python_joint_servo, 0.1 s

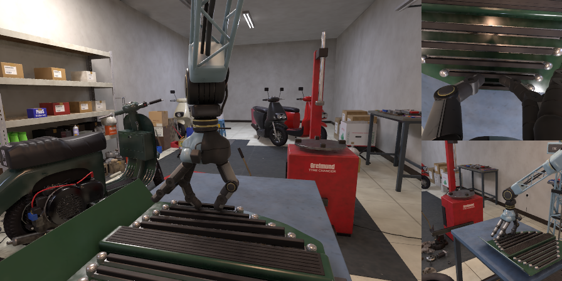R joints -35 99 -49 99 109 52 -66, 615 -73 882, -1 0 -100, 99 -13 -1, 31, tips 0 -28 175, 30 124 157, 0 26 177, -30 122 159. Torso joints 918. Camera 524 501 1142, 14 -97 -18, -99 -13 -2
arm.servo_j([-0.616, 1.731, -0.859, 1.726, 1.895, 0.915, -1.145])
arm.gripper.move(0.031)
arm.move_thumb(0.000, -0.028, 0.175)
arm.move_index(0.030, 0.124, 0.157)
arm.move_middle(0.000, 0.026, 0.177)
arm.move_ring(-0.030, 0.122, 0.159)
torso.move(0.918)

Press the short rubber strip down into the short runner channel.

arm.servo_j([-0.615, 1.747, -0.850, 1.712, 1.917, 0.907, -1.151])
arm.gripper.move(0.007)
arm.move_thumb(0.000, -0.016, 0.172)
arm.move_index(0.030, 0.117, 0.163)
arm.move_middle(0.000, 0.007, 0.171)
arm.move_ring(-0.030, 0.117, 0.163)
torso.move(0.917)
